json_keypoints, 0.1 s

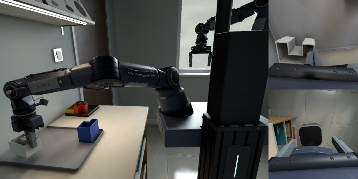R 366 -84 299, 0 0 -100, 0 -100 0, 110. L -152 751 77, 0 0 -100, -36 -93 0, 2. Base. Camera -675 339 431, 96 2 -27, 1 -100 -3
{"right": {"points": [366.6, -83.6, 418.8, 366.5, -18.8, 298.7, 366.5, -148.8, 299.0]}, "left": {"points": [-151.6, 751.4, 197.4, -156.1, 741.1, 77.4, -148.1, 761.6, 77.4]}, "base": [0.0, 0.0, 0.000]}

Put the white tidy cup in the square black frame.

{"right": {"points": [366.8, -83.9, 418.8, 366.7, -19.0, 298.8, 366.7, -149.0, 298.9]}, "left": {"points": [-140.8, 748.9, 240.8, -143.9, 739.8, 120.8, -137.4, 758.9, 120.9]}}
